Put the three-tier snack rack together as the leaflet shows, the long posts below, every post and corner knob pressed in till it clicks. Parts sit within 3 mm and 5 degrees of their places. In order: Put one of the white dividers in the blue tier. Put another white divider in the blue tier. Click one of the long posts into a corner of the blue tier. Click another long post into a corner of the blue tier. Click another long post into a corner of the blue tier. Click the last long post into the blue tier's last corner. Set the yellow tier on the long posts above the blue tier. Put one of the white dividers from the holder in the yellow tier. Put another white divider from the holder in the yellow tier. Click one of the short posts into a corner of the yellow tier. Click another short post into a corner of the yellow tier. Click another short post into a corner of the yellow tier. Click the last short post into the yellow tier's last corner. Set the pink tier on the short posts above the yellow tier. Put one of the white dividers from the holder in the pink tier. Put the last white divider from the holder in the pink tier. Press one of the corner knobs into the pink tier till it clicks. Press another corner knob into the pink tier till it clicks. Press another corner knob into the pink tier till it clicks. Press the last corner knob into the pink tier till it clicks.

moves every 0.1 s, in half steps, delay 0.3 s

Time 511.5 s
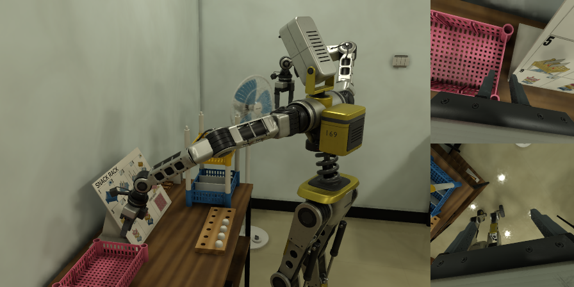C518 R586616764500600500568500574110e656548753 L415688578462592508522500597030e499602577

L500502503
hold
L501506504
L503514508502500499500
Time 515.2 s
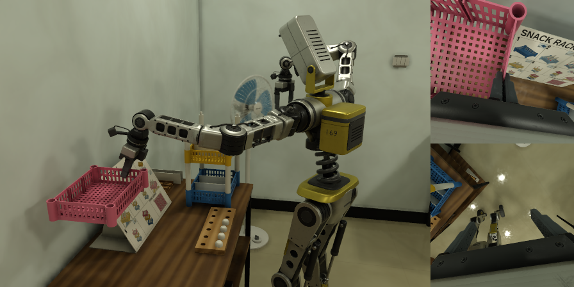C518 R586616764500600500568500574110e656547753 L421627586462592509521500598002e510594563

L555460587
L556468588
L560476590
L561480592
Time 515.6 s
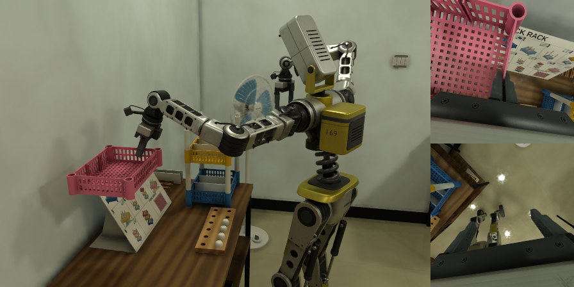C518 R586616764500600500568500574110e656547753 L433616602461592509521500598002e510594562

L561486592
L560488593
Re499500498 L560490593e473476531
L561492592
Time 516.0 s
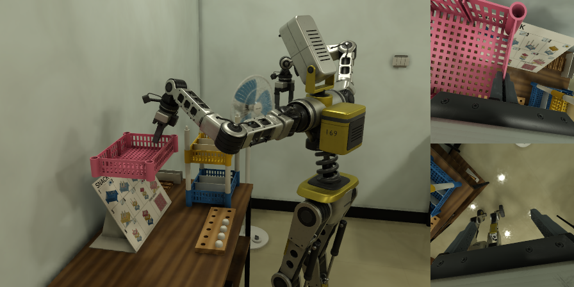C518 R586616764500600500568500574110e656547753 L446611621461592509520499598002e508592565

L561488592499502498500
L561490592
L559488591
L559486589e472456562
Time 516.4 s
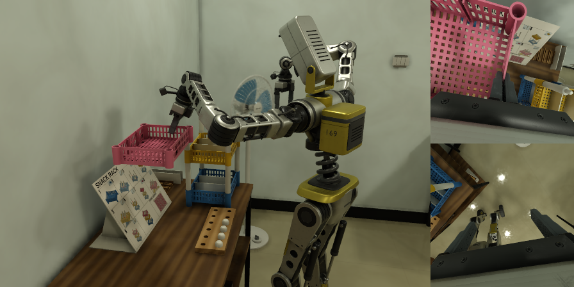C518 R586616764500600500568500574110e656547753 L459609641462592509521499598002e502586573

L558482587e476452570
L556482588e479452577
L556482588
L553480588
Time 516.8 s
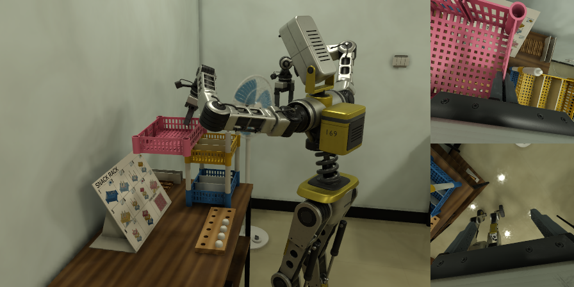C518 R586616764500600500568500574110e656547753 L472606660462592509521499598002e495577587

L552480589498500501500
L552480589
L550480590
L550482593
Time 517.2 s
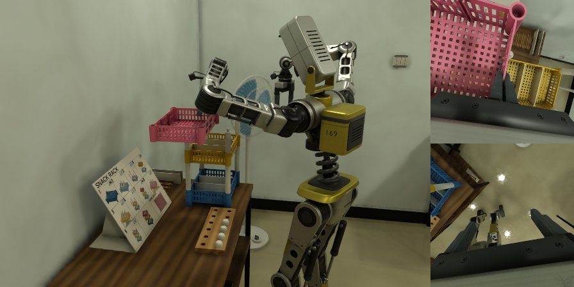C518 R586616764500600500568500574110e656547753 L484602680462592509521499598002e493568606

L547488593e524468596
L544492595
L541496595
L538502597
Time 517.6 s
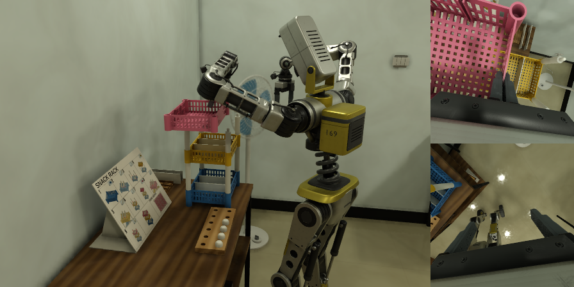C518 R586616764500600500568500574110e656547753 L495598701462592508521500598002e496561628

L533512598
L529522599
L524534596
L516538586
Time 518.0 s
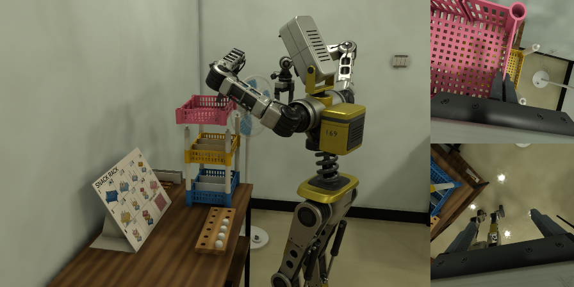C518 R586616764500600500568500574110e656547753 L504599722463592508521500598002e504559649

L508524552
L501508517
hold
L498498497
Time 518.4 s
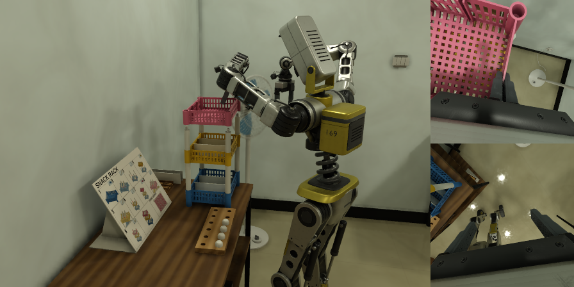C518 R586616765500600500568500574110e656547753 L508606740462592508521500598002e513564665

hold
hold
L502504499497500502500
L503512498495500504500
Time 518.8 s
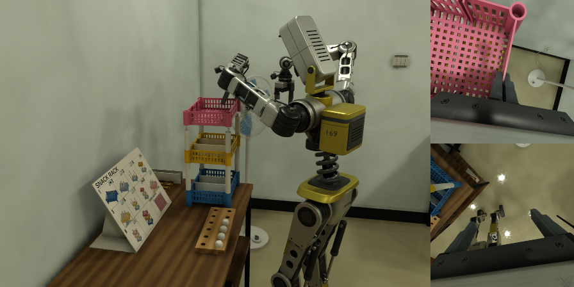C518 R586616764500600500568500574110e656547753 L508606740462592509521499598002e513564665

L502518499
L500520500
L499522498
L500522497
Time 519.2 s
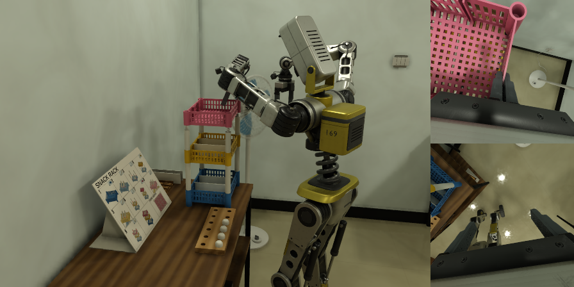C518 R586616764500600500568500574110e656547753 L508608740461592508521501598002e514565666

L500516500
L500508500
hold
L500506500
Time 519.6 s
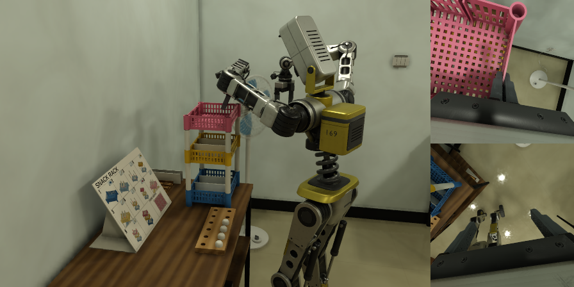C518 R586616764500600500568500574110e656547753 L508612740461592508521501598002e512567666

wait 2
L500502500
L500500500497502500527
hold
L500498500500500500500
hold
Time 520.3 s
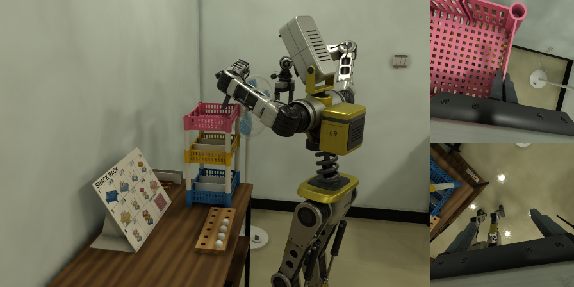C518 R586616764500600500568500574110e656547753 L508612740461592508522501598020e512567666

L500494500
L500462500
L504428495
L518418471
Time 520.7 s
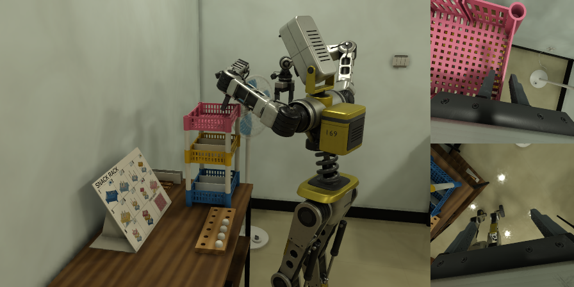C518 R586616764500600500568500574110e656547753 L508612740461592508522501598029e512566666

L531428443
L533450419e481450436
L528472412e481452426
L517490444e489472453
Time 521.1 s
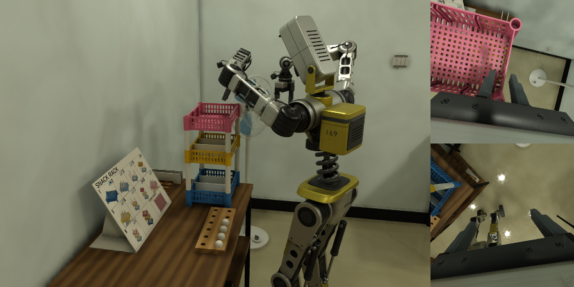C518 R586616764500600500568500574110e656547753 L512596734461592508522501598029e513558661

L507500479
hold
hold
hold
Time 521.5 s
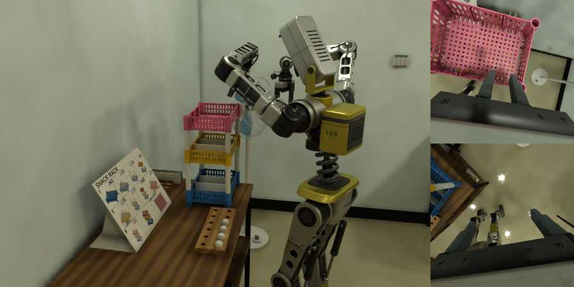C518 R586616764500600500568500574110e656547753 L516592721461592508522501598029e510552651

R501498502
R504498505500502500500
R506494508501504502500
R510490513502506503500
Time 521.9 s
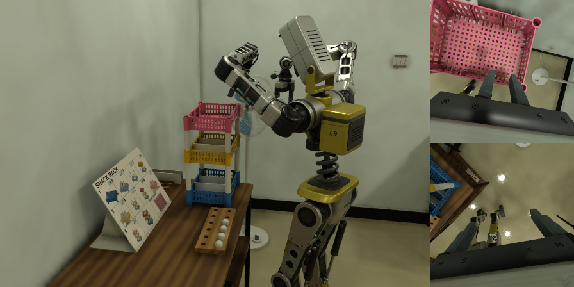C518 R586616764500600500568500574110e656547753 L516592721461592508522501598029e510552651

R515488516501506504500
R519486521501508504500e527504492
R523484523502510506500e529502488
R524482524503512508500e534506489
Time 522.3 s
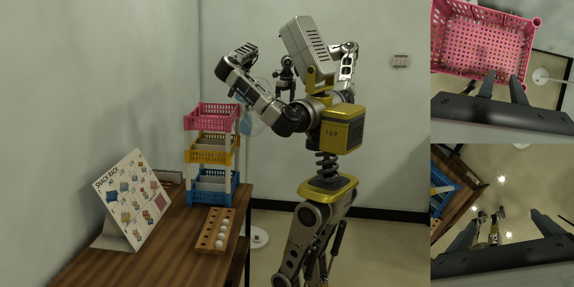C518 R588614767498600501570501571110e659548753 L516592721461592508522501598029e510552651

R529482528502512509500e538512490 L500498500
R532482528499512508500e540514489
R535482529500514510500e541518488
R537482527500516510500e544524488
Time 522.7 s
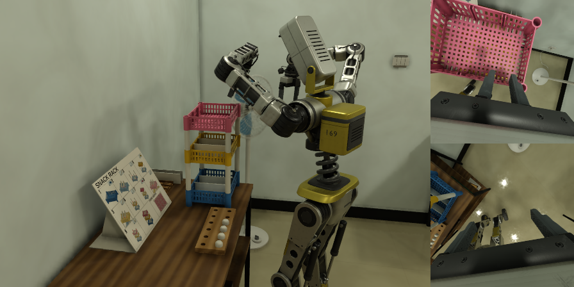C518 R594610773492600503576504565110e667550750 L516592721461592508522501598029e510552651

R538484526499514511500e544528491
R537488525497514512500e544532491
R536494523495512514500e541536491
R533496520495512514500
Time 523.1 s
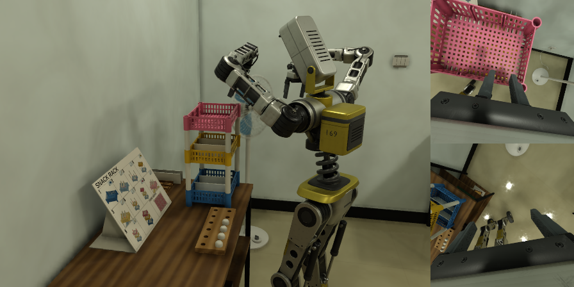C518 R602607779484599503582512556110e677555748 L516592721461592508522501598029e510552651

R531498517494510515500
R527504515494508515500
R518508514491506515500e524552504
R510508510491502515500e516556511
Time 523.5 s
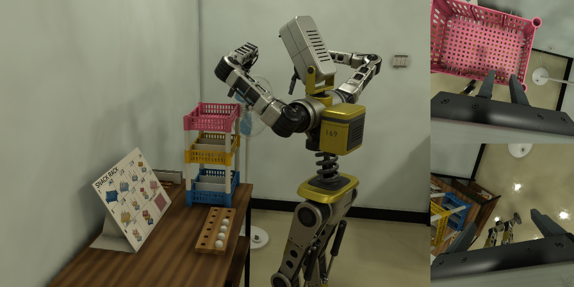C518 R609605783473596501585523548110e686565746 L516592721461592508522501598029e510552651

R503510508491500515500e510556513
R496512505493498513500e504556515
R487512503493496513500e496552518
R479510499491492512500e488552524
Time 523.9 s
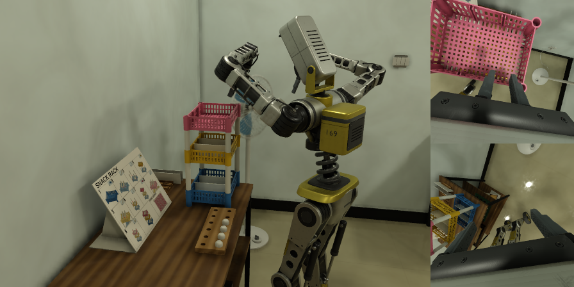C518 R612607785461592496582537544110e690577748 L516592721461592508522501598029e510552651

R473508498493488511500e481546528
R466504499496486508500e474538528
R461502495498484507500
R459498494501482504500e465528530
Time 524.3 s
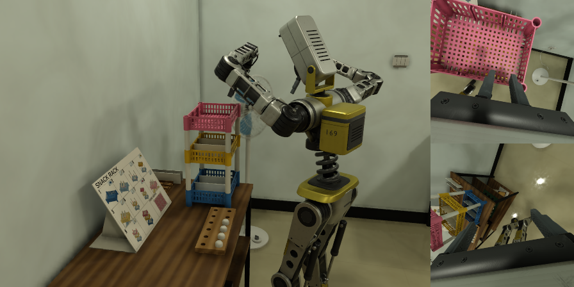C518 R608609786453587488575547546110e688588753 L516592721461592508522501598029e510552651

R458494492504480502500e462516530 Le500496500
R455490492507480502500e461506528 Le502498499
R454486493508478501500e457500529 Le503500498
R458482492510478497500e454494526
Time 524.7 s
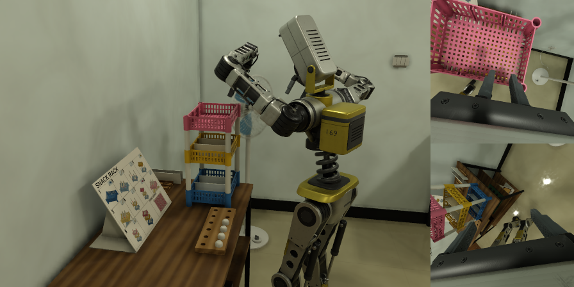C518 R599609784452586482567549556110e680594759 L516592721461592508522501598029e510551651

R461480492512480496500e457484523 Le497506502
R464478493514482495500e461480518
R467474493516482495500e461472515
R471472492515484493500e466466511
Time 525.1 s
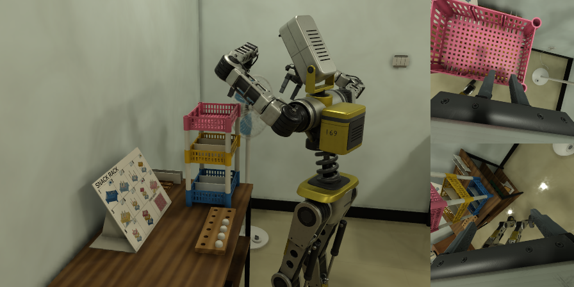C518 R590606783457588481557543569110e670592765 L516592721461592508522501598029e510551651

R475470494517486492500e465466510
R478470494517486492500e469464506
R482470496517488492500e472464504
R486470498517492492500e476466501
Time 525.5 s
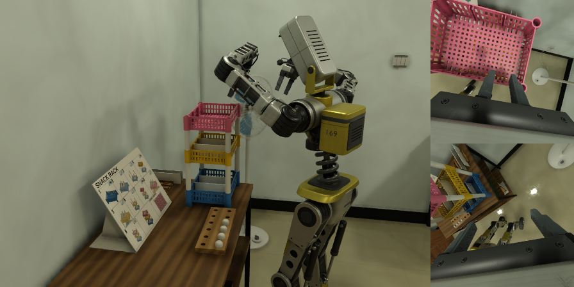C518 R583600781464592487550531581110e662586768 L516592721461592508522501598029e510552651

R489472499517492492500e479466499
R492472499517494492500e482466496
R494474499515496493500e484466495
R496476501512496493500e488470494
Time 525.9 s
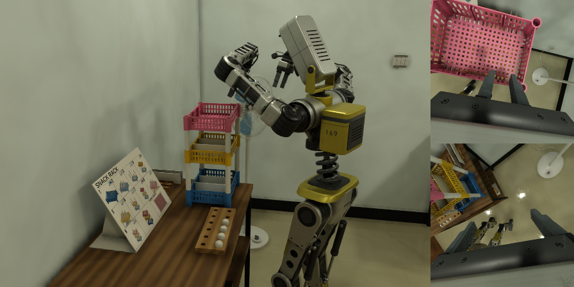C518 R580593781471595496545517588110e656578769 L516592721461592508522501598029e510552651

R497478500511496494500e491474495
R497480500509498495500e491478495
R500484500509498495500e494482495
R500488500508498497500e496486495
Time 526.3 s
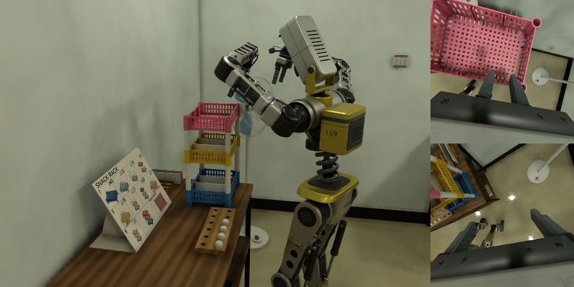C518 R579587781476597505543506590110e653571768 L516592721461592508522501598029e510552651

R500492500
hold
hold
hold
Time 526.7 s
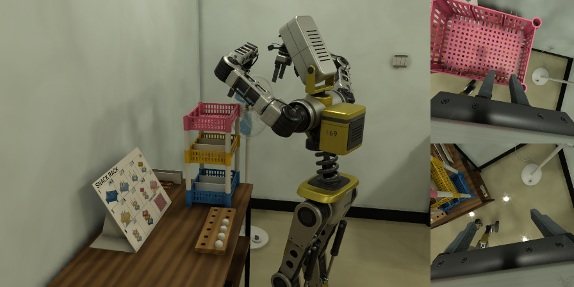C518 R578585781478597510542500591110e652568767 L516592721461592508522501598029e510552651

R500500500502500499500 B500500501
B500500506
B500500512
B500500518
B500500524
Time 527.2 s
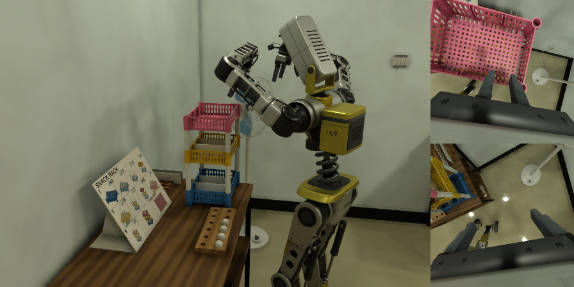C518 R578585781478597510541500591110e651568767 L515592721461592507521501598029e510552650

L499500498 B500500529
R497500500 B500500535
B500500540
B500500545
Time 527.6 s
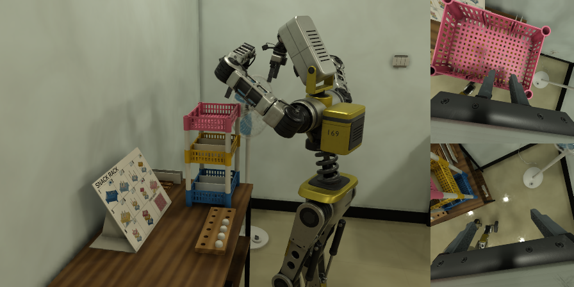C518 R568585778478597509534500594110e643568770 L511592714461592505514501599029e510552643

B500500550
B500500555
L499500498 B500500559
R499500498 B500500563
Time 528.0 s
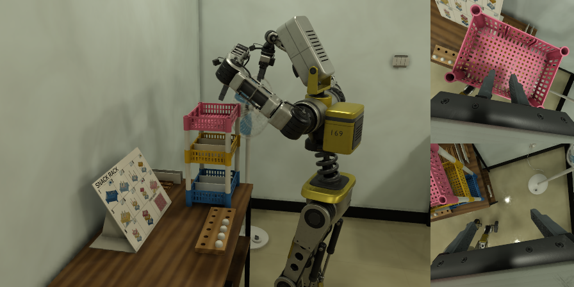C518 R551585771477597505521500598110e626568773 L502592700461592499501501600029e512552630

B500500567
B500500571
B500500574
L500500500500498500500 B500500576
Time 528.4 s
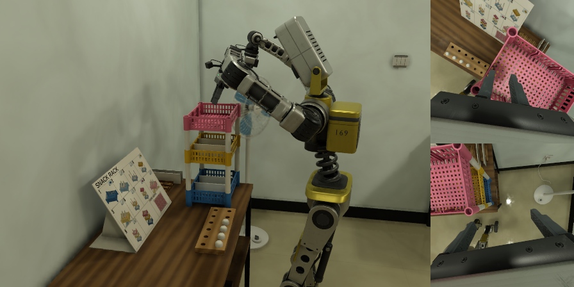C518 R528585758476597501502500600110e601568774 L495592678462592492481501598029e518552611

B500500578
L502500499 B500500580
B500500582
B500500583
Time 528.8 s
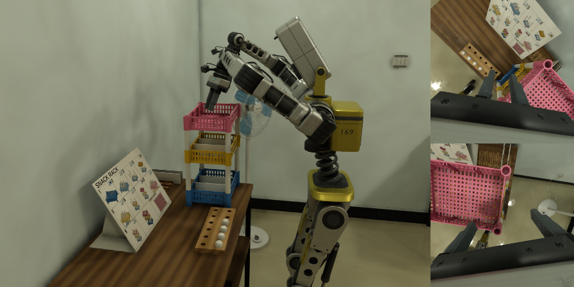C518 R505585736477597495479500598110e572568769 L491592651465592483458501591029e529552591

B500500584
B500500584
B500500583
B500500583
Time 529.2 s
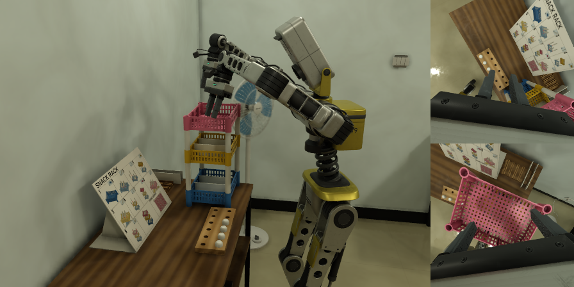C518 R486585707479597489454500589110e543568756 L495592621470592474436501577029e547552573

L500500500 B500500582
B500500580
B500500578
B500500576
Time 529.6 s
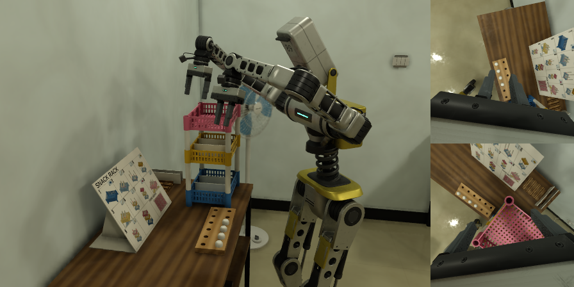C518 R476585674482597484433500574110e518568736 L506592593478592468419501558029e568552560

B500500574
B500500571
B500500567
B500500563
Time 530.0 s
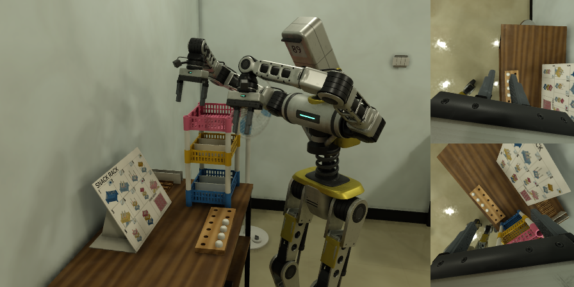C518 R474585642486597481418500557110e500568712 L522592570486592463407501538029e590552553

B500500560
B500500556
L498500501 B500500550
B500500545
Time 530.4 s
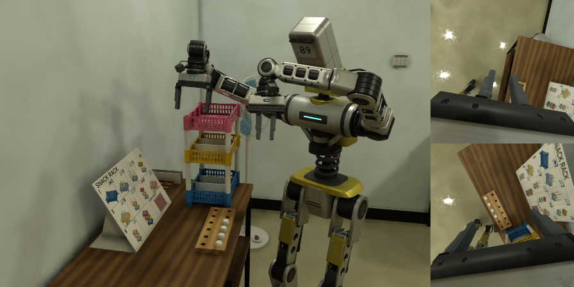C518 R478585615490597478408500539110e490568689 L539592555494592461402501518029e610552551

B500500540
B500500535
R498500501 B500500530
B500500524
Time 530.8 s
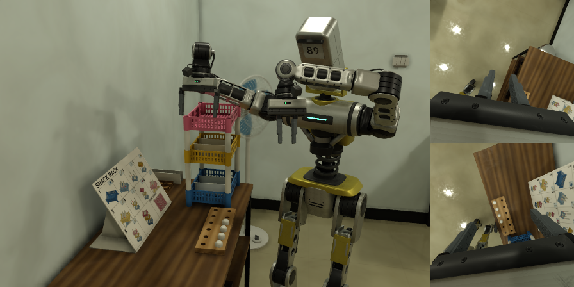C518 R484585597494597477403500526110e485568672 L553592546499592461400501504029e624552553

B500500518
R500500503 L498500501 B500500513
L498500501500502500500 B500500507
hold
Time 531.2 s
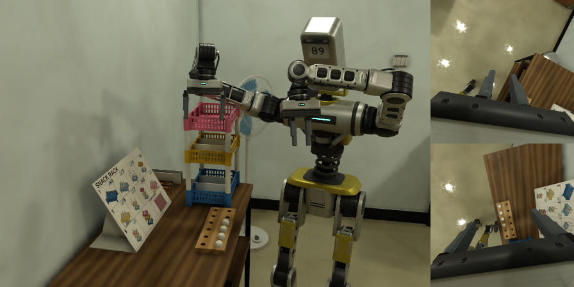C518 R488585588495597477402500518110e484568662 L561592542502592461400501496029e631552554

hold
B500500501
B496500504
B488500509
B480500516
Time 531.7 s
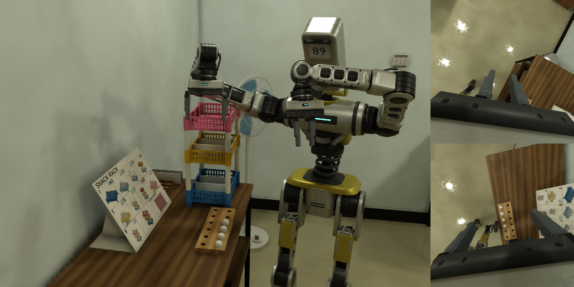C518 R489585587496597476401500517110e484568661 L563592542502592461400501496029e632552554

B472499522
R503498500 B464499528
B458499534
L504498502 B452498539
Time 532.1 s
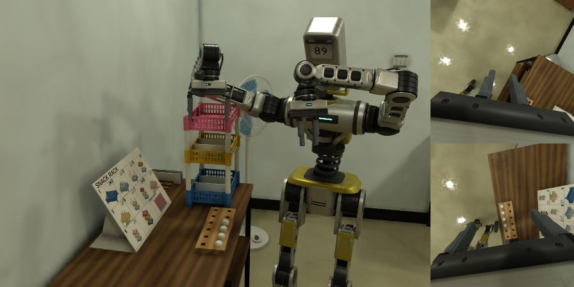C518 R494585588497597476401500513110e487568663 L569592545504592461400501492029e640552563

B446498543
B441498547
R501500502 B437497550
B434497552
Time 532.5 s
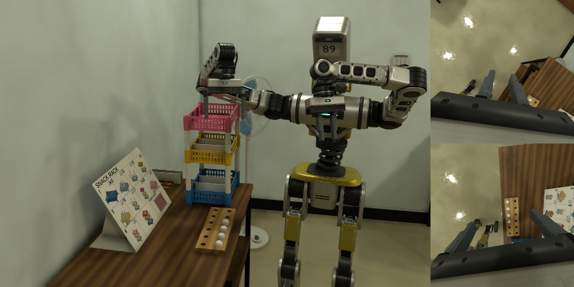C518 R510585593499597476400500502110e495568667 L589593559508592462402501482029e659552586

B432497554
B431496555
B431496555
B432496555
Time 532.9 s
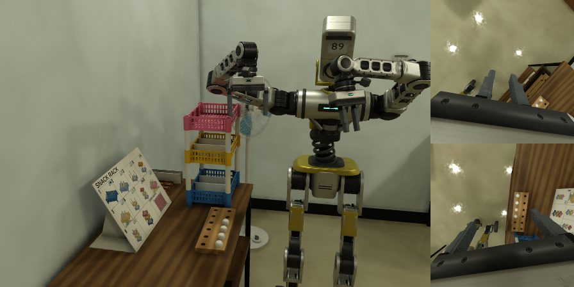C518 R531585605503597476401500487110e505568676 L615592584514592463406501466029e680552622

B434497554
B437497551
B440497548
B444498544
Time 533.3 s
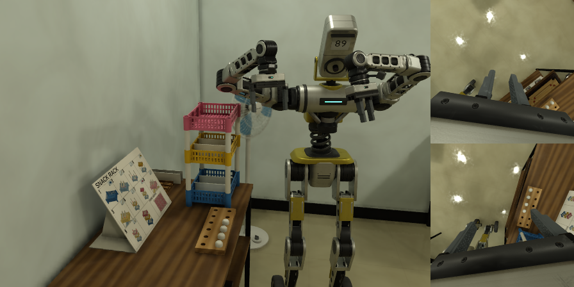C518 R552585621507597477405500470110e513568686 L638592615520592466413501451029e695552663

B450498540
B456498535
B463499530
B470500524
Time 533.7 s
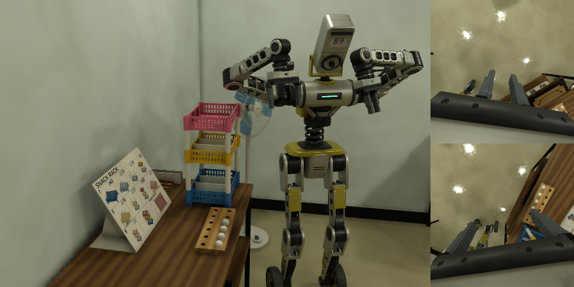C518 R567585637510597478410500456110e519568695 L653592643525592469421501439029e702552698

R499500498 B477500518
L498502497 B485500512
hold
R498502497 B499500496
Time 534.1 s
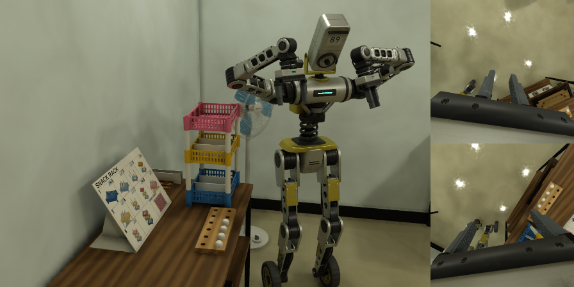C518 R574584648512597479414500449110e522568701 L660592661527592472426501432029e704552717

B500500485
B500500472
L497498502 B500500460
R498500501 B500500449
